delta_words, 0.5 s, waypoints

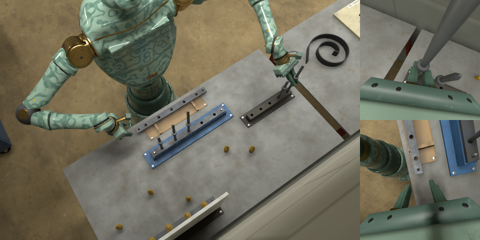R -302 1304 483, 29 94 19, 55 0 -84, 47. L 478 1250 683, 54 65 -53, -70 0 -71, 11. Base. Camera 1394, -4 93 37, 100 4 0

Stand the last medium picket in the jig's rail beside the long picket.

R right 0 tipnear 1 tipleft 1 L left 46 up 103 away 5 tipaway 0 close 11 B500500500
